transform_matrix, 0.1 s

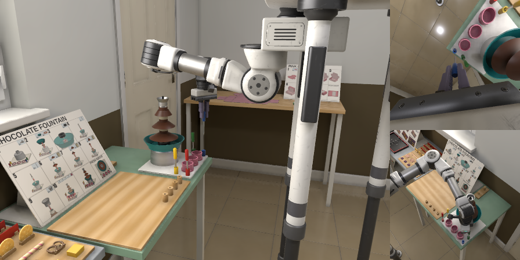R 512 -403 209, -1 1 -100, 67 74 0, 12. Base. Camera 176 947 562, 26 -92 -29, -96 -27 0
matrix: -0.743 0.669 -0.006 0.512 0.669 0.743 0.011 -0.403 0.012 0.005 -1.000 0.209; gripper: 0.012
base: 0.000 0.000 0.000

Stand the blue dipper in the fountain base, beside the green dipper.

matrix: -0.739 0.674 -0.009 0.513 0.674 0.739 0.003 -0.406 0.009 -0.004 -1.000 0.173; gripper: 0.000
